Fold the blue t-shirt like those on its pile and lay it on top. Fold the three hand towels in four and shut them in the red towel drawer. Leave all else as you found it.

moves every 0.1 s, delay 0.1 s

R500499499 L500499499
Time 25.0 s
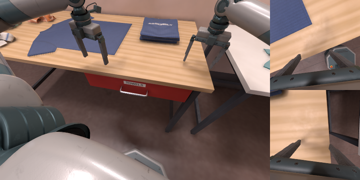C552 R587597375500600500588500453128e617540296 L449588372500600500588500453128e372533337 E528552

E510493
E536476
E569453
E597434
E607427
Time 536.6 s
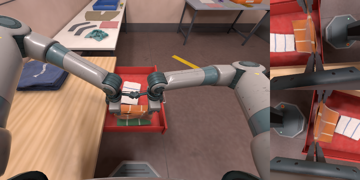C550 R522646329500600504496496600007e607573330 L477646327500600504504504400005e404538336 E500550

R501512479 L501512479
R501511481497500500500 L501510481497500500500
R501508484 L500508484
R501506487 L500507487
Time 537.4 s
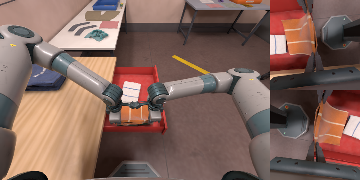C550 R523653320500600501496499600007e607579328 L477653318500600501504501400005e406545337 E500550

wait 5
R500500500498501499500 L499501500498501499500
R500502502496501499500 L499502501496501499500
R499504504494501499500 L498505504494501499500
R498505506492500499500 L498506506492500500500
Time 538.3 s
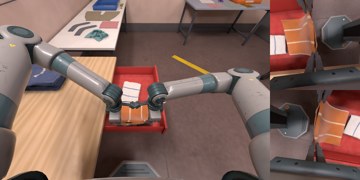C550 R523653320500600499496501600007e606579329 L477653318500600499504499400005e405545337 E500550

R498507508491500499500 L497508509491500500500
R498509510490500500500 L498509510489500500500
R498510511489501500500 L498510512489501499500
R499511512489501500500 L498510513488501499500
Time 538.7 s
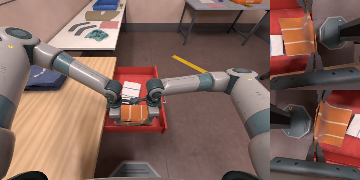C550 R522656322501599490497510599007e606579329 L477656320500599490504490401005e404546336 E500550

R499511513488501500500 L498511514488501499500
R499512514489501500500 L498512515488501500500
R498513516488501500500 L498513517489501500500
R499513517489501499500 L499513518489501500500
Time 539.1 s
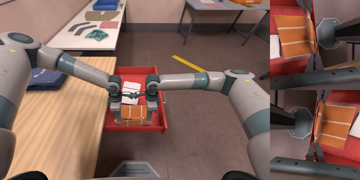C550 R522659327501597477498523597007e604581329 L476660325501597477502477403005e403550336 E500550

R499514519488501499500 L498514520488501500500
R499514520489501500500 L499514521488501500500
R499514521489501500500 L499514522489501500500
R500514521490501500500 L499514522490500500500e515521503
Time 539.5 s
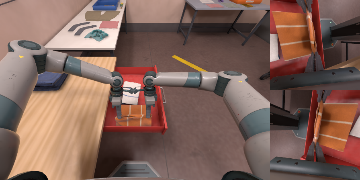C550 R521664333501593464499536593007e599584330 L476664332501593464501464407005e405557337 E500550

R500514521491500500500e476507507 L499514523491500500500
R500514522491500500500 L499514523491500500500
R499513523492500500500 L499514524492501500500
R500513524493501500500 L499514524492501500500
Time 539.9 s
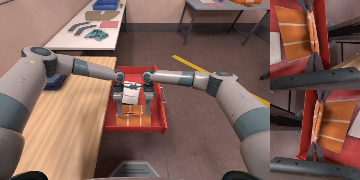C550 R521668340501589454499546589007e593586331 L475668339501589454501454411005e410563338 E500550

R500513523494501499500 L499513524493501500500
R500513524495501499500 L499513523494500500500
R501513523495500499500 L500512523495500500500
R500512524496500500500 L500512524496500501500
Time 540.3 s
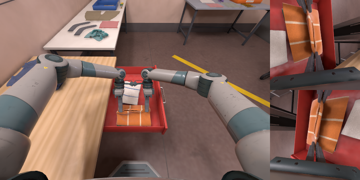C550 R521673348500585447500553585007e584589333 L475673347501584446500446416005e417571338 E500550

R501511522497500500500 L500511523497501501500
R501509521498500500500 L500510521498501501500
R502507516498500500500 L501508516498501500500
R501505512 L500505512
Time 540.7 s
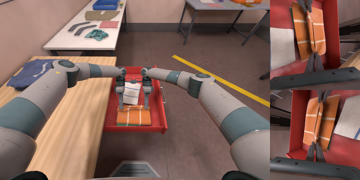C550 R521677355500582443500557582007e574591334 L475677355500582443500443418005e427578338 E500550

R501503507 L500503507
hold
hold
hold
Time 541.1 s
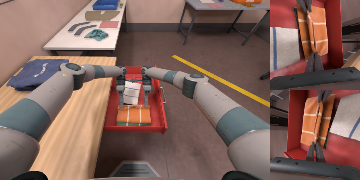C550 R521679359500582442500558582007e569592334 L475679358500582442500442418005e431581338 E500550

hold
R500500500500499499533 L499500500500499501535
R500501501 L499500501
R499501501
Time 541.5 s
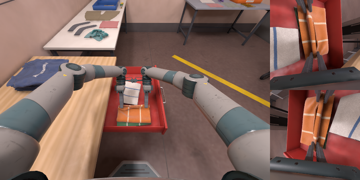C550 R521679359500582442500558582025e569592334 L475679359500582442500442418033e431581338 E500550

R499500500501499500500 L500500500501499500500
hold
hold
R500499499502500500500 L500499499502500500500
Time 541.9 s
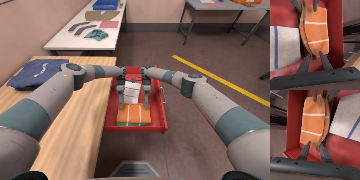C550 R521679360501582443499557582040e567592334 L475679359501582443501443418040e431581338 E500550

R500500500504500500500 L500499500504500500500e498494502
R500501501506500500500 L500500501506500500500
R500501502509500500500 L500500503509500500500
R500501503510500500500 L500501503510500500500
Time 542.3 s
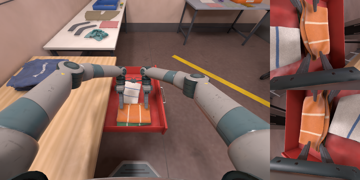C550 R521680360501584446499554584040e570592334 L475680360500584446501446416040e430579338 E500550

R500501505512500500500e517493501 L499501505512500500500
R499501505512500501500e517492501 L499501505512500500500
R500501506512500501500 L499501505512500500500
R500501505512500501500 L500501506512500500500
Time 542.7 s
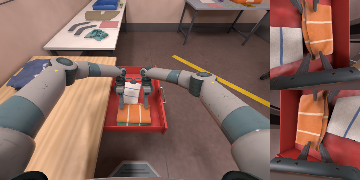C550 R521680362501591458499542591040e576590334 L475680361500591458501458409040e424574339 E500550

R501501506512500500500 L501501506512500500500
R500501506512500500500 L500502507512500500500
R500501507512500500500 L500501507512500500500
R499501507511500501500 L500501508512500500500e495489501
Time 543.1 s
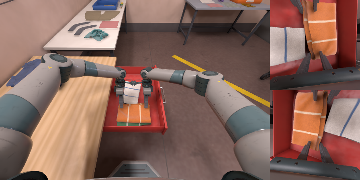C550 R521681364501595470499530595040e582588334 L475681364500595470501470405040e420570339 E500550

R500501508511500501500 L500501508512500500500e496489501
R501500508511500500500 L500500508511500500500e497489501
R500500509511500500500 L500499509511500500500
R500499510511500500500 L500499510510500500500
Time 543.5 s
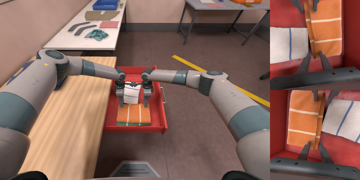C550 R521682367501598482499518598040e586587333 L475682367500598482501482402040e418566339 E500550

R500499512511500500500 L500499512511500500500
R500498513510500501500 L500499513510500500500
R499498512510500501500 L500499512510500500500e496500499
R499498510508500501500 L501497510508500500500e495505498
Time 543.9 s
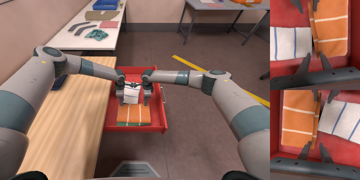C550 R521682371501600494499506600040e589586333 L475682371500600494501494400040e417563339 E500550

R500496508506500500500 L501496507e493506497
R500489505 L500489505503500500500
R500481503 L499481503
R500471502 L500471502
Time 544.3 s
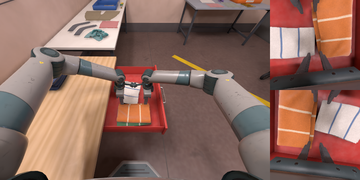C550 R521680374500600500499500600040e590585333 L475680373500600500501500400040e415564339 E500550

R500465500e504479505 L500465500
R500462498 L500462498
R500463497 L500463496
R500464495 L501464495
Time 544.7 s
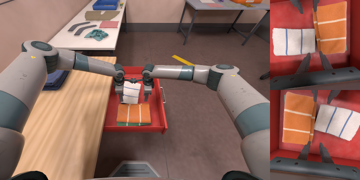C550 R521670374500600501499499600040e592579334 L475670374500600500501500400040e412558339 E500550

R500466493 L501466493e494478499
R501470493e503490502 L501470493e496480499
R501476493e503488502 L500476493e497484500
R501484495 L500484495
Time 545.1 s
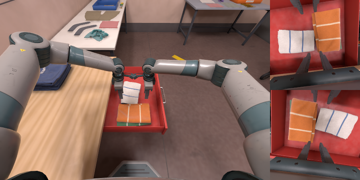C550 R521659372501600501499499600040e595573335 L476659372500600500501500400040e410550338 E500550

hold
hold
hold
hold
hold
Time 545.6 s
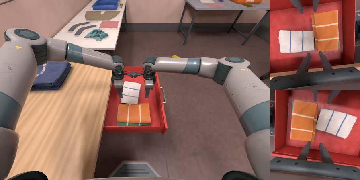C550 R521657372500600500499500600040e596571335 L475656371500600500501500400040e409547338 E500550

hold
L501499499
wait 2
R502496499499503501500 L499495498500500500503
R505493500499506501500 L498490496500500500509
R509488500498510502500 L496482495
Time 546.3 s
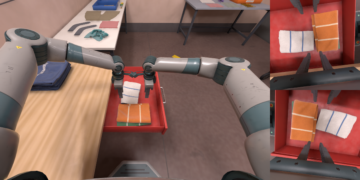C550 R521656372500600500499500600040e596571335 L476656371500600500501500400040e409547338 E500550

R511485501497513503497 L495477493500501500507
R515482501496516504500 L493472491
R517482502495518505500 L491469490500501500508
R520482503495520505500 L489469488e486479493
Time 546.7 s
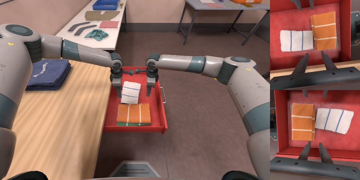C550 R524653372497600497512503599037e600570334 L474650370500600500501500400056e406543337 E500550

R521485503495521505497 L488469488500500499507
R521488504495521505500 L487471487
R522492503495521505500 L487473487500501500506
R523495504495521505500 L486475486
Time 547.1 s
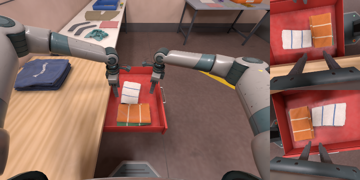C550 R531648373490599493534510594034e607568331 L470640366500600500500500400071e400536334 E500550

R525498505495521505500 L484476486500501500506
R527499506495521506500e520503488 L483477485
R528500506495521506500e521502487 L482477485499500500507
R528500506495520506500 L481478484
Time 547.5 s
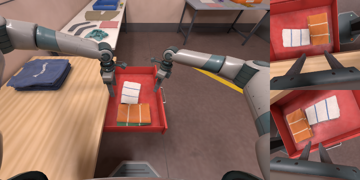C550 R538647375483598491554517582034e614570326 L466633362501600501499501400083e394531330 E500550

R529501507495520505497 L480478484499500500506
R529501507495521505500 L479479483e480487485
R529501508495521505500 L478480483500500500506
R528501508495521505500 L476481483
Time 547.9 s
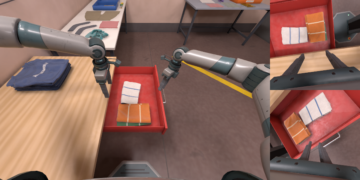C550 R548647378474596490570526567031e621570322 L460626357501600500499500400096e387527325 E500550

R526502508495521505500 L475481482500500501506
R523503508495521505500 L473482482
R521504509495521505500 L472483482500500500507
R519510508495520505500 L472484481
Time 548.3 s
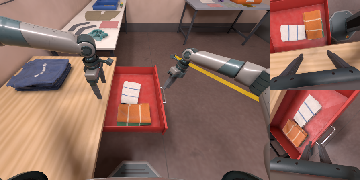C550 R556648381467594491582533547031e627572317 L452620352500600500499500400108e379523319 E500550

R516518509495521505497 L471485480500500500506
R515528509495521505497 L470486480e475495475
R514536509496521505500 L469488480499500501504
R512541508496519505500 L471489481
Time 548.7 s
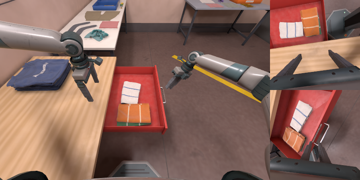C550 R562653384460591494588540525028e629576314 L443615346501600501499501400121e369522311 E500550

R509541508497517504500e494522497 L473491482499499500503
R507535507497514503500e492518500 L477493485
R505528505498511502500 L481495488500500500500
R503517503499507502500 L488497492
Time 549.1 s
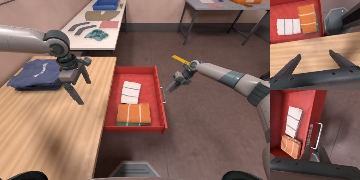C550 R565666387454589498589546506028e628582312 L434612341501600500500500400128e361521302 E500550

hold
hold
hold
hold
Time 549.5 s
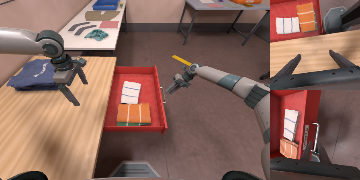C550 R566671388453588500588547500028e628585312 L431612339500600500500500400128e359522299 E500550

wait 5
R498503499
R495508499
R492514498
R491518499
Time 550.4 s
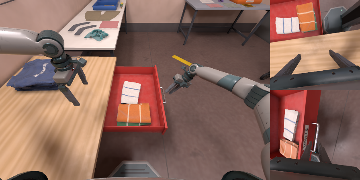C550 R566672388453588500588547500028e627585312 L431612339500600500500500400128e359522299 E500550

R491520499
R491521499
R490520499
R490519499500500499500
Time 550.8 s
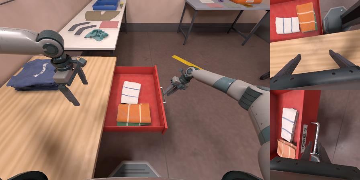C550 R563678388453588500588547500028e624589313 L431612339500600500500500400128e359522299 E500550

R491518499
R493516499
R495510499
R498505499
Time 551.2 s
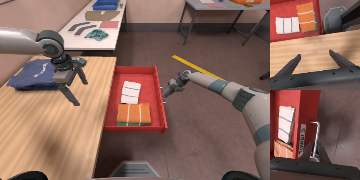C550 R560684388453588500588547500028e620593314 L431612339500600500500500400128e359522299 E500550

hold
R500500499500500500494
R500499499
R500499499500500500494
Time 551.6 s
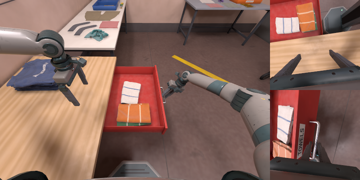C550 R559686388453589500589547500022e620594314 L431612339500600500500500400128e359522299 E500550

hold
R500499499501500500494
hold
R499498499
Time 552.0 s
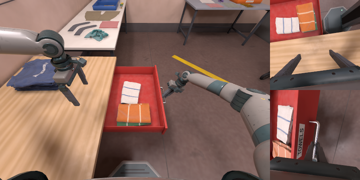C550 R560686388454589500589546500014e620594314 L431612339500600500500500400128e359522299 E500550

hold
R499498499500501500495
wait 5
R497498499
R494498499
R489498499
R484498499
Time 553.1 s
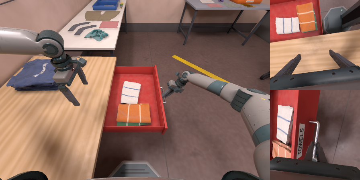C550 R559686388454589500589546500014e620594314 L431612339500600500500500400128e359522299 E500550

R480498499
R477498499
R474498499
R471498499
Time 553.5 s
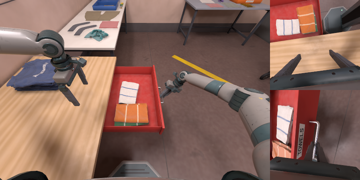C550 R554686388454589500589546500014e618594315 L431612339500600500500500400128e359522299 E500550

R468498499
R465498500
R464498500
R463498500
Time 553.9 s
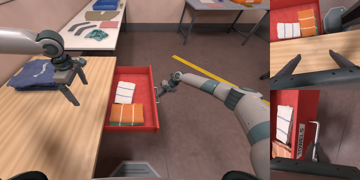C550 R545686388454589500589546500014e614595317 L431612339500600500500500400128e359522299 E500550

R462498500
R462498500500500501500
R461498500
R462498500
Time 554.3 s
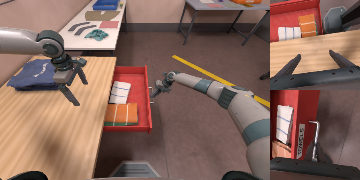C550 R534686388454589500589546500014e608596320 L431612339500600500500500400128e359522299 E500550

R461498500
R462498500
R461498500
R462497500
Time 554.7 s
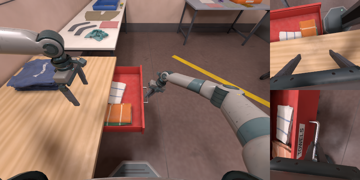C550 R523686388454589500589546500014e602598323 L431612339500600500500500400128e359522299 E500550

R462497500
R462497500
R462497500
R462497500
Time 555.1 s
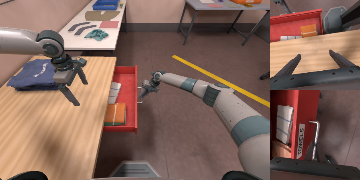C550 R512686388454589500589546500014e594599326 L431612339500600500500500400128e359522299 E500550

R462497500
R462497500
R462497500
R462497500
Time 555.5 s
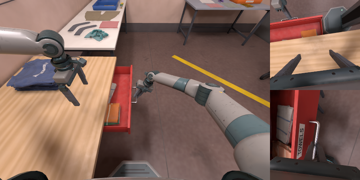C550 R500686388454589500589546500014e585600328 L431612339500600500500500400128e359522299 E500550

R462497500
R462497500
R463497500
R463497500
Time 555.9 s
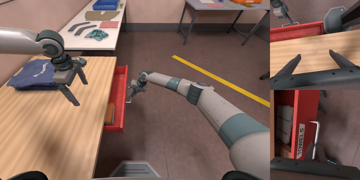C550 R489686388454589500589546500014e576601329 L431612339500600500500500400128e359522299 E500550

R464497500
R466497501
R468497501
R471497501
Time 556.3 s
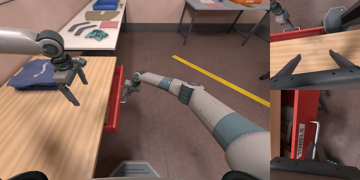C550 R478686388454589500589546500014e566601330 L431612339500600500500500400128e359522299 E500550

R475497501
R478497500
R481497500
R483497500
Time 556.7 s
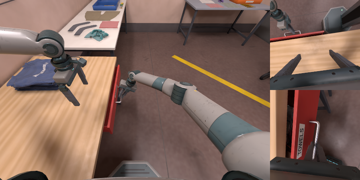C550 R469686389454589499589546500014e558601330 L431612339500600500500500400128e359522299 E500550

R487497500
hold
hold
hold
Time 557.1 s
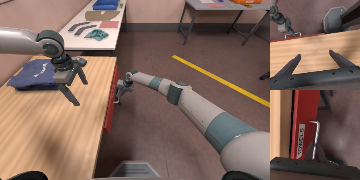C550 R465686388454589499589546500014e553601330 L431612339500600500500500400128e359522299 E500550

hold
R498497500
R497497500
R495497500
R494497500
R494497500
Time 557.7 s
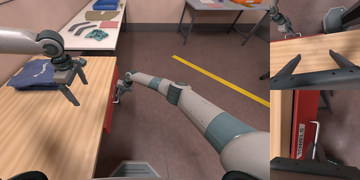C550 R465686388454589499589546500014e552601330 L431612339500600500499500400128e359522299 E500550

R494497500
R494497500
R494497500
R494497500
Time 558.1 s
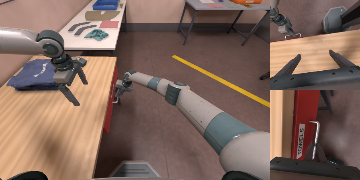C550 R463686388454589500589546500014e551601330 L431612339500600500500500400128e359522299 E500550

R495497500
R495497500
R495497500
R494497500
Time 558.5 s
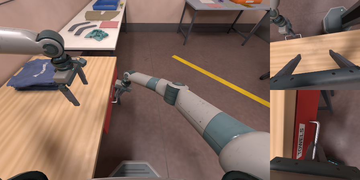C550 R461686388454589500589546500014e549601330 L431612339500600500500500400128e359522299 E500550

R494497500
R494497500
R494497500
R493497500
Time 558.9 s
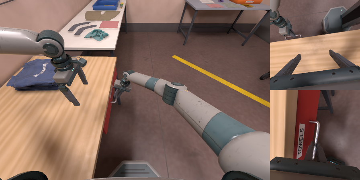C550 R460686389454589500589546500014e548600330 L431612339500600500500500400128e359522299 E500550

R492497500
R491497500
R500498499500500501500
hold
